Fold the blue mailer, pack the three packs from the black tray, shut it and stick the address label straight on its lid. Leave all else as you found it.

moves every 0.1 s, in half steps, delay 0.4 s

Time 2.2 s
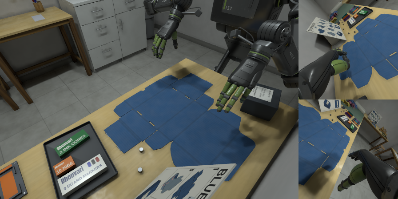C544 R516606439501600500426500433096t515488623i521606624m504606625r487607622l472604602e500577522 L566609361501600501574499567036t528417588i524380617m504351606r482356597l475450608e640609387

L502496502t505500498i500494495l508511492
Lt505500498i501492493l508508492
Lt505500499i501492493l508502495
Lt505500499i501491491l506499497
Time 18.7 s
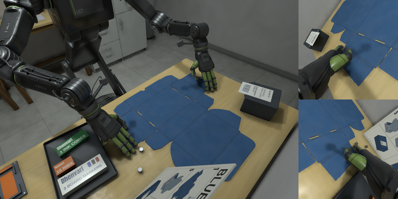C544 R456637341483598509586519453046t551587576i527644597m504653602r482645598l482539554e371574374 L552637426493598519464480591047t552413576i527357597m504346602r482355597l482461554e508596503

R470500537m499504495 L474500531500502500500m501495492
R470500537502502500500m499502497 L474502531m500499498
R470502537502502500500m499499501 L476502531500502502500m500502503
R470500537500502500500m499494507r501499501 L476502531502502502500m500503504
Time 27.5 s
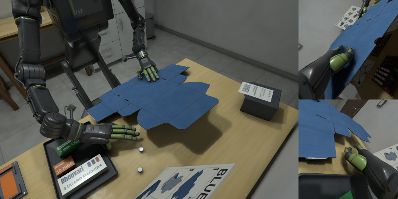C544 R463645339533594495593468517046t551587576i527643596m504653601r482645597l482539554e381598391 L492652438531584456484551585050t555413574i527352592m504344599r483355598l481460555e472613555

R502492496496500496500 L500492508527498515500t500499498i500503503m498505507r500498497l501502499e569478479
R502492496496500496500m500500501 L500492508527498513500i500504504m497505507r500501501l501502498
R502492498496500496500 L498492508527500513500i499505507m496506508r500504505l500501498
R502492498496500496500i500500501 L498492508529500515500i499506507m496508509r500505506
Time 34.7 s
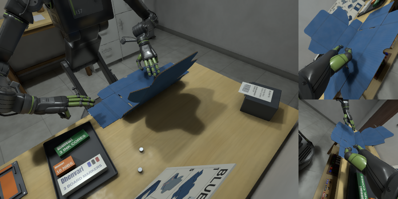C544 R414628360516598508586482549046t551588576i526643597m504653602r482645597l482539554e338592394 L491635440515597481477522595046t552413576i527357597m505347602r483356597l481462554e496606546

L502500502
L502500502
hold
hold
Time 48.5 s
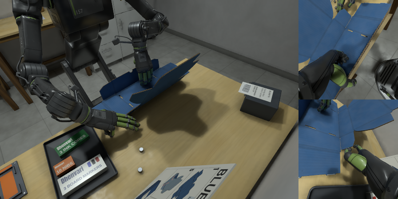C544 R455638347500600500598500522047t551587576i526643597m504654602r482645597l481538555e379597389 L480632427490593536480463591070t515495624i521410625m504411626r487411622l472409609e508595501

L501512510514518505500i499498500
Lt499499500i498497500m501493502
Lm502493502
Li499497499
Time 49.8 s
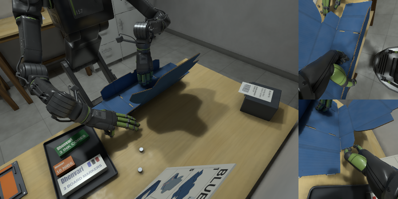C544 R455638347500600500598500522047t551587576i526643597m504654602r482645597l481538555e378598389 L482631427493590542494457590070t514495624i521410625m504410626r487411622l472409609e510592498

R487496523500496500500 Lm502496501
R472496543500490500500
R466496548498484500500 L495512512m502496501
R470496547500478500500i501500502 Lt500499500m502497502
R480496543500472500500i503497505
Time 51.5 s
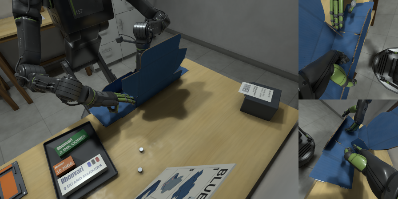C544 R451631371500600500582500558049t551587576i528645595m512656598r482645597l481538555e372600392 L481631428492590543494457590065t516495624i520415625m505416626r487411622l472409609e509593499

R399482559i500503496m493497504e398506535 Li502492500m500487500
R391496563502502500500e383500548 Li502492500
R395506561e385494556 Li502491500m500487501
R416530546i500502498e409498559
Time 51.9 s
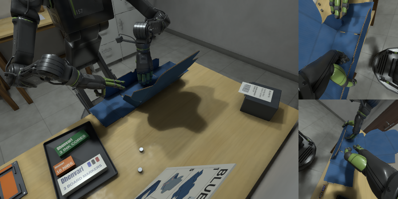C544 R434617381500600499584500554049t551587576i527643598m505658596r482645597l481538555e358601394 L481631428492590543494457590067t515495624i521414625m504413625r487411622l472409609e509593499

R447554527500500502500 Li502491499
R478570507 L500510502i502491499
R503570490i500498501
R525544471i500498502
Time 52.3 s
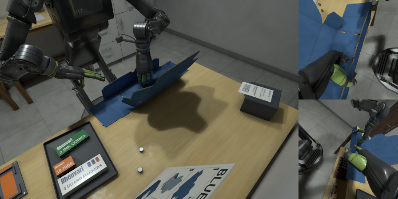C544 R414621393501600500585499553048t552586576i527645595m505654602r482645597l481538555e335600405 L481631428492590543494457590068t515495624i521413626m504411625r487411622l472409609e510593499

R544514456500498500500 Li501492499
R554500453500494500500
R560496457500492500500
R564494465500490500500r498500500e576506464
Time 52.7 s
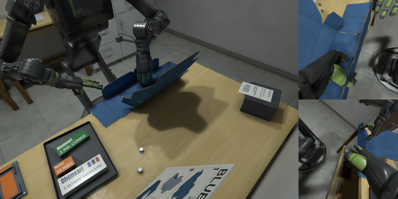C544 R415633391500600500585500553047t551587576i527644596m505653602r482645597l481538555e334603410 L481631429492590543494457590069t515495624i522411626m504411625r487411622l472409609e510593499

R567496473500486500500r496501499 Lt500501500m501490500
R573496488500486500500r495501499 Li500493499
R572496498500490500500m499505493r497501499 Li500494499
R572496512m497505493r501500500 L498510504
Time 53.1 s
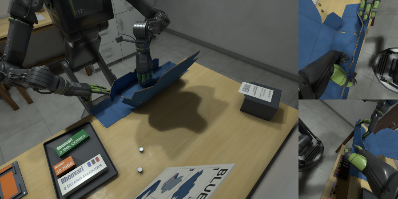C544 R427633381500600500581500558047t551587576i527644596m505653602r484644598l481538555e348604401 L481631428492590543494457590069t515495624i522410625m504410625r487411622l472409609e510593499

R565496523m496505493r503499501 Lm501491501
R538498536m497505492 Lt500499500
R510498541m500504494
R496498530i500501499m502502498 Li499494500
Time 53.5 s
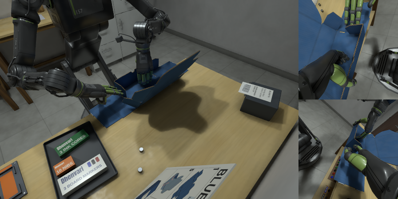C544 R442632380500600501576500564047t551587576i527644596m504654601r480646597l481538555e364604396 L481631428492590543494457590070t515496624i522411625m504410625r487411622l472409609e510593499

Ri500501499m502500500 Li499495500
Lt499499500
Ri501501499m501497504 Lm501492501
hold
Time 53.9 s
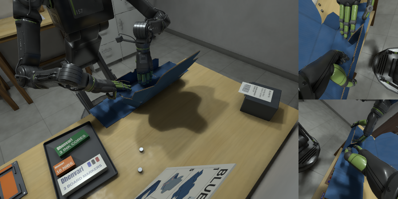C544 R447632388500600500577500564048t551587576i526643597m503657598r482645598l481538555e367606398 L481631428492590543494457590070t516495624i521410625m504410625r487411622l472409609e510593499

Ri502501499m500497503 Li499496500
Ri502500499m500499501 Lm502492501
Ri503500499
R500500500i503501498 Lm502493501
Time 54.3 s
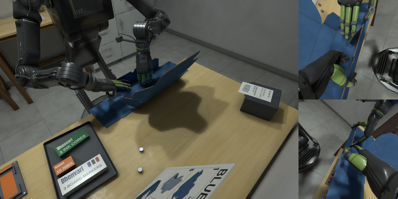C544 R447632387500600501577500564048t552586576i526644597m504654601r482645598l481538555e367606398 L481631428492590543494457590070t515495624i521411625m504410625r487411622l472409609e510593499

R500500500498498500500i502500500 Li499496499
Ri501499501 Lt498499500
Ri499498503
Ri498497504
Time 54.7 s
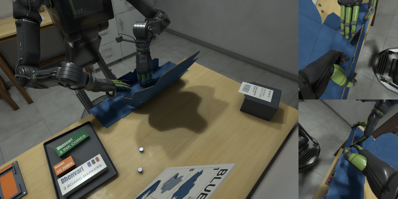C544 R447632387500600500577500564048t551587576i528644595m504654602r482645598l481538555e367606398 L481631428492590542494457590070t515495624i521411626m504410625r487411622l472409609e510593499

Ri497497504 Li500497500
Ri498498502 Lm501493501
Ri500501499
Ri502503496 Li500498500
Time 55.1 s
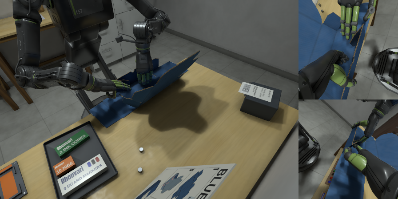C544 R447632387500600500576500564046t551587576i526642598m504654602r482645598l481538555e367606398 L481631428492590543494457590070t515495624i521410625m504411625r487411622l472409609e510593499

Ri505506493
Ri507506492 Lt500498501
Ri507505492 Lm501493501
Ri505502496 Li500498500
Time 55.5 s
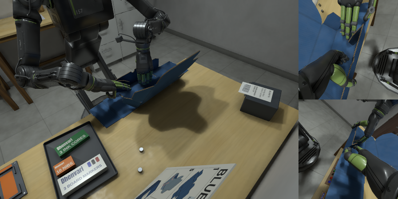C544 R447632387500600500576500564046t551587576i525642599m504654602r482645598l481538555e366606398 L481631428492590543494457590070t514495624i521410625m504411625r487411622l472409609e510593499

Ri500499502 Lt499500500m500495500r500501500l500501500
Ri496495508 Lt500492500i500504500m500501500r500505500l500505501
R494496496i492494508 Lt501482499i500510500m500505499
R469486472502504498500i490489512 Lt502472497i500515500m500508499
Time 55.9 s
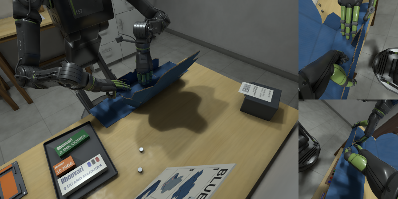C544 R447632387500600500576500564049t551586576i531647591m504654602r482645598l481538555e367606398 L481631428492590543494457590070t515496625i521410625m504411625r487411622l472409609e510593499

R438478453502510498500i493495505 Lt501482498i500509500m500505500
R400492459502518496500i501500500e411492516 L500506504t500489498i500509499m500509500r500506500l500507500
R375514480504524494500i505505495e380498544 L498506502t499498499i500507499m500509500r500513500l500513500
R364530487504526492500i506505495e371494562 L498508504t499501500i500505499r500513500l500512499
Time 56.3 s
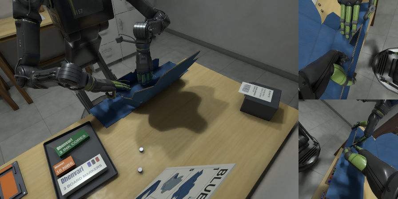C544 R444631385500600500577499564046t551587576i524641600m504654602r482645598l481538555e364605397 L481632428492590543494456590050t516482624i521419625m504416624r487416622l472414610e509593499

R367536485505524490500i503503496e384488568 L500506504t499503501i500502500m500504501r500510500l500508499
R371546475507516488500e413486564 L502506502t499503501r500505500l500505500
R385558468509506488500i501502497e446490545 L502508502t499503501r500503500
R423568470506502490500i501504494e483502523 Lm500500501r500502500l500503500
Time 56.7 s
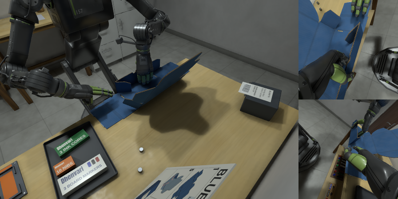C544 R420633378505600503586494550046t551587576i525642599m504654602r482645598l481538555e341603405 L481633428492589544494456589030t516473623i521429624m504427624r487427622l472425609e509593499

R467568478502500494500 L502510504
R512550497 Lt500501500
R541526516 L502510506i500497501
R551508529
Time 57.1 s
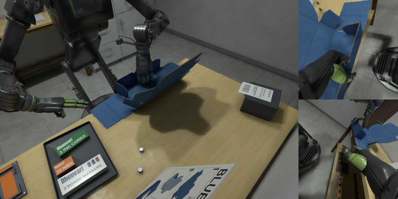C544 R396647371516598508589483543047t551587576i527643598m504654602r482645598l481538555e328602415 L481633428492590544494456590033t515478624i520431624m504430624r487432622l472431609e509593499

R547500530 L502512506
R529496519
R510494506
R506478500
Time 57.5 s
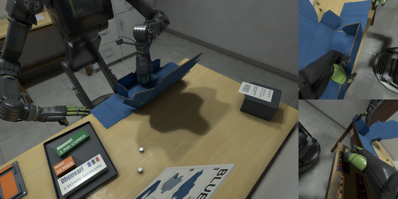C544 R404653374516598507589483543047t551587576i527643597m504654602r482645598l481538555e332605416 L481634428492590543494456590033t516480624i520432624m504431624r487433622l472431609e509593499

R508458498r500501499 Lt499500500
R514446499502498500500
R520442497502496500500r498501498
R530440496500492500500r497501498
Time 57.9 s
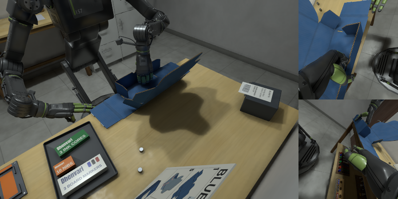C544 R406649376516598507588483543047t552586576i527643597m504654602r483644598l481538555e333606416 L481634428492590543494457590033t516480624i520432624m504432624r487433622l472431609e509593499

R538438496500488500500r497501498
R542436500500490500500
R542442502500492500500m498502497r501500500
R528462503m495503495r502499501
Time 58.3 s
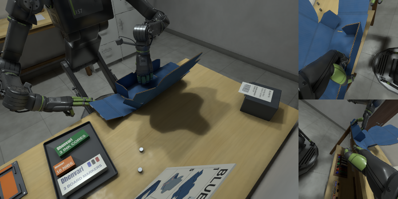C544 R411637375515598508586483548047t551587576i527643597m505653603r481645597l481538555e334604411 L481634428492590543494457590034t515481624i520432624m504432624r487433622l472431609e509593499

Rm495505493
Rm495506491
Rm498506492r500500501
Rm501504495
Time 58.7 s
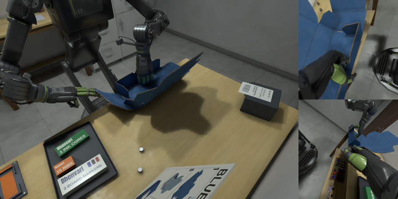C544 R418628375514599509584483552046t551587576i527643597m504652604r481645596l481538555e340602404 L481634428492590543494457590034t515481624i520432624m504432624r487433622l472431609e509593499

Rm505498503
Rm509495507
Rm511495507
Rm509494507
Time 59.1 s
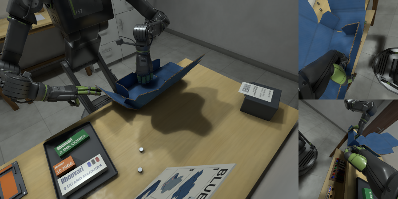C544 R418628375515599509584483552048t551587576i527643597m501656597r482645597l481538555e340602404 L481634428492590543494457590034t515481624i520432624m504432624r487433622l472431609e509593499

Rm503496504
Rm496501500
Rm488507492
Rm486512485
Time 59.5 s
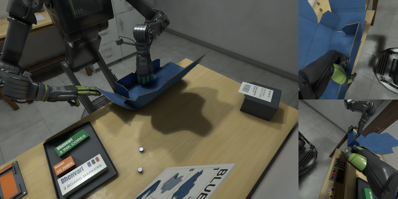C544 R418628375515598509584483551044t551586576i527644597m512648607r482645598l481538555e340602404 L481634428492590543494457590034t515481624i520432624m504432624r487433622l472431609e509593499

Rm485509488
Rm489509486
Rm497505492
Rm509503496
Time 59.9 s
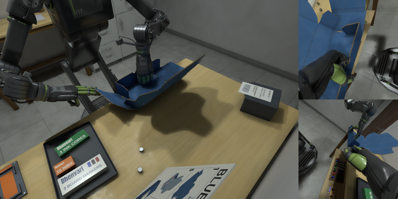C544 R418628375515598509584483552047t551587576i527644597m500654601r482645598l481538555e340602404 L481634428492590543494457590034t515481624i520432624m504432624r487433622l472431609e509593499

Rm515503496
R516490507502498496500t509482518i496469523m509456528r506450524l500497525
R543480512506492490500t501457537i494451528m503437528l495518550
R563474517509490488500t473434546m499442522l490549550
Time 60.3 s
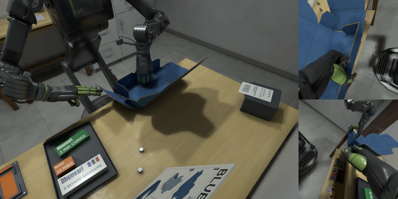C544 R418628375515598509584483552049t551587576i527644597m498658596r482645598l481538555e340602404 L481634428492590543494457590034t515481624i520432624m504432624r487433622l472431609e509593499

R569472518509490488500t456439532i498467508r501483502
R569470518509490488500i500482502m500488500r500487500
R565470517509488488500i500493501m500488500r500489500
R565470517511488487500t494490500i500495500m500490500r500495500l500502500
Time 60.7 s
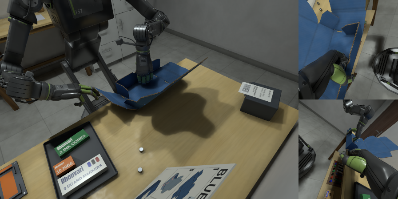C544 R427624378520597515580475555045t545538618i521598624m504597625r488596622l473566609e346603401 L481634428492590543494457590034t515481624i520432624m504432624r487433622l472431609e509593499

R567472515511490487500t498495500m500495500r500497500
R567472515509490488500i500501500
R567472517509490488500t500510500i500496500m500497500
R567470517509490486500t501522498i499490499m500494499
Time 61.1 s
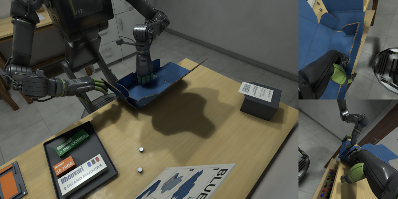C544 R440618381527594523573465559059t516511624i521586626m504585625r488585622l472585609e358604398 L481634428492590543494457590034t515481624i520432624m504432624r487433622l472431609e509593499

R567470517509490486500t502528496i499485499m500493499
R557482519506492490500t500494500i500502500m500504500
R543500524m500508501
R531514528m500509501
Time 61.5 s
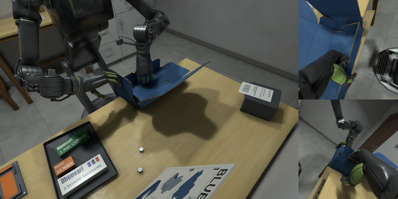C544 R455612384533589532564454561049t515517624i521581625m504580625r488584622l472586609e372604396 L481634428492590543494457590034t515481624i520432624m504432624r487433622l472431609e509593499

R527522529i500506500m500507501
R525530525i500505500
R521538523i500505500
R511532515i500502500
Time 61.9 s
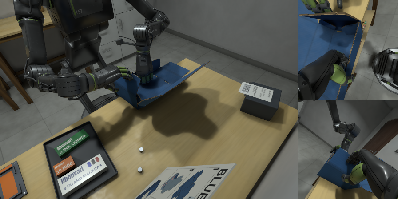C544 R466612389536586536560449562054t515512624i521580625m504582625r488583621l472586609e380604397 L481634428492590543494457590034t515481624i520432624m504432624r487433622l472431609e509593499

R502516506i500499500m499503501
R498508502
Rm499501501
R500506502m500500501
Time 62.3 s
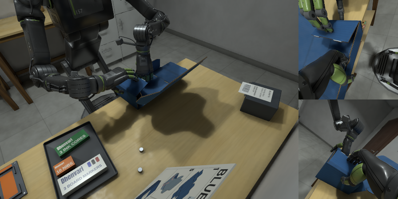C544 R469618393536586536560449562059t515511624i521585625m504585625r488583621l472586609e382606400 L481634428492590543494457590034t515481624i520432624m504432624r487433622l472431609e509593499

Rm500499501
Ri500498500
Rm500498501 L496500508500490500500
Rm500497501 L490484505492468498500
Ri500498500 L488462503486454497500t500513500i501481501m500483501r500486501l500490502
Rm499497501 L490442503482450495500t500509500i501488500m500487500r500487500l500483500
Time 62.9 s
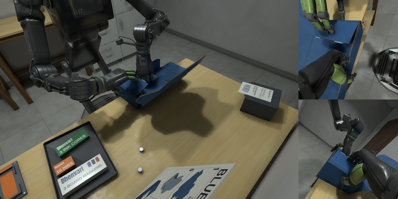C544 R469618392537586536560448561059t515511624i521584625m504586625r488583621l472586609e382607400 L481634428492590543494457590034t515481624i520432624m504432624r487433622l472431609e509593499

Rm499497501 L504438508482456497500t500513500i500486500m500485500r500481500l500482500
Rm499496501 L512460509490476499500i500494500r500488499l501489499
L508484504498492502500
Ll500497499
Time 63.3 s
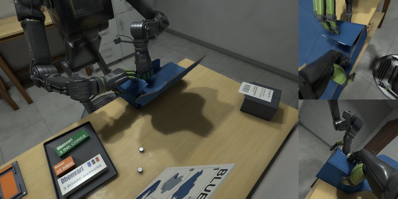C544 R469618392537586537559448562058t515511624i521583625m504585625r488583621l472586609e382607400 L479628428484593533471464589049t515486624i521421626m504422626r487426622l472426610e508595501

Ri500501500m500495501 Ll500498499
R500498502500500500500 L500498502500500500500
hold
hold
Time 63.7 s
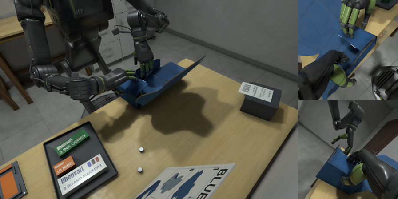C544 R469618393537586536559448562058t515511624i521582625m504585625r488583621l472586609e382607400 L480622428480595524457469585068t515495624i521412626m504412625r487411622l473411609e509595502

hold
Rm500497499
R496504500 L504494502498498500500
R494508498498502506500 L520476507494490500500
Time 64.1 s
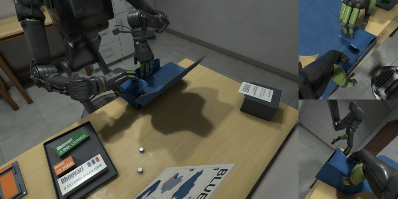C544 R469617393537585537559447562057t515511624i521583625m504582626r488583621l472586609e382607400 L480622428480595524457469585068t515495624i521412626m504412625r487411621l473413610e509595502

R494510498496502508500 L543460512488484503500
L581460516484488509500
R496506500m500493499 L611466516483494513500
L625468514483496515500
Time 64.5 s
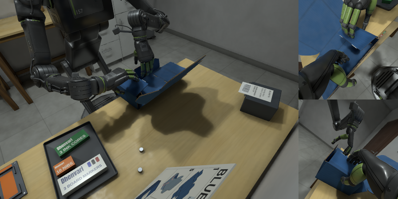C544 R469618393536586536560449561058t515511624i521583625m504585626r488583621l472586609e382607400 L483618429479596520453472583068t515495624i521412626m504412625r487411621l473413610e510595504

Rm500492499 L624470512483498515500
Rm500491499 L626470510481498513500
L624470506481498515500
Rm501491499 L622474496479498517500
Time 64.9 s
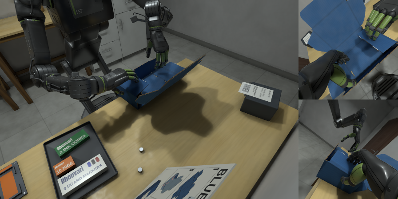C544 R469618393536586536560450562059t515511624i521583625m504586625r488583621l473586609e381606400 L507611431468595507451477584068t515495624i521412626m504412625r487411621l473413610e516590517

Rm501491499 L621478480477496517500
Rm501491499 L610482462477496519500
Rm501491500 L589488446477498519500
Rm500491500 L541498440483498511500
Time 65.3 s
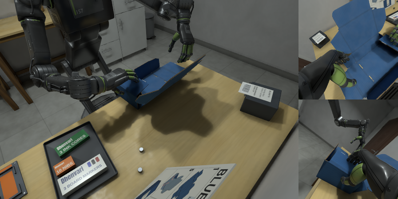C544 R469618393536586536560450562058t515511624i521583625m504585625r488583621l472586609e381606400 L534606431457590493452484586068t515495624i521412626m504412625r487411621l473413610e519585523

Rm500490500 L491508443492498506500
L458508456496500502500
L445504471496500498500
L448492499496500496500
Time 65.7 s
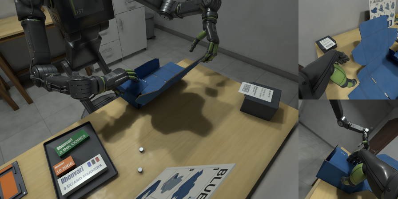C544 R469618393536586536560450562058t515511624i521583625m504584625r488583621l472586609e381606400 L549604419447582479452491587069t515495624i521412626m504411625r487411621l473413610e520581510

L455478524494500496500
Rm500492499 L458474538492500496500
Rm500495499 L458476540490500495500
Rm500496499 L458480542490500495500
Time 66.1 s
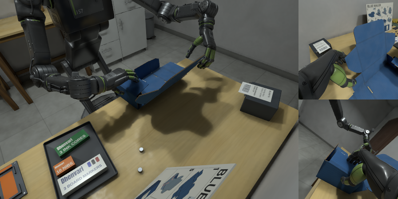C544 R469618393536586536560450562057t515511624i521583625m504582626r488583621l473586609e381606400 L540604415447582477452493587069t515495624i521411626m504411625r487411621l473413610e518585510

Rm500498499 L460484542490500495500
L460490542492500496500
Rm500499500 L460496540492502498500
Rm501500500 L462498538494502498500
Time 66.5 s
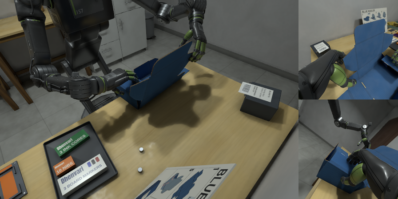C544 R469618393535587535561450562055t515511624i521583625m504578625r488583621l472586609e381607400 L531600423451582471451501587069t515495624i521411626m504411625r487411621l473413610e516590522

R496504498m500501500 L468500530496500498500i500501499
R498508498 L481500517
R498512498m500501501
R500512498 L498498500
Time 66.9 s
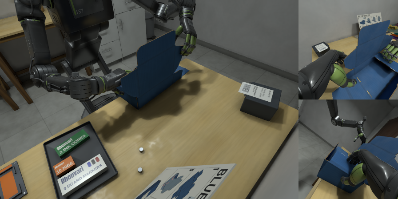C544 R469619393535587535561450562055t515511624i521583625m504579625r488583621l472586609e381606400 L523598431453582467452508587069t515495624i521411626m504411625r487411621l473413610e513592534

R500512500500500502500m500501501
R500508500 Li500501501
hold
Rm499500501
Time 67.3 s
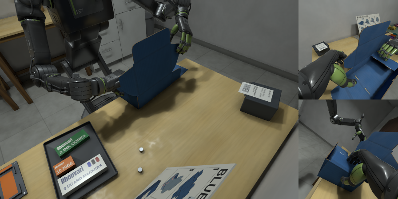C544 R469621392535587536561450562057t515511624i521583625m505582625r488583621l472586609e381607400 L521599434454582466451508587069t515495624i521411625m504411625r487411621l473413610e512593537

hold
R498504500496498504500t500505500i500495500r500495500l500495500
R500510500487494511500
R500518498479490519500t500505500i500495500r500495500l500495500 Li501501500
R500520498477494525500t500504500i500501500r500495500l500495500
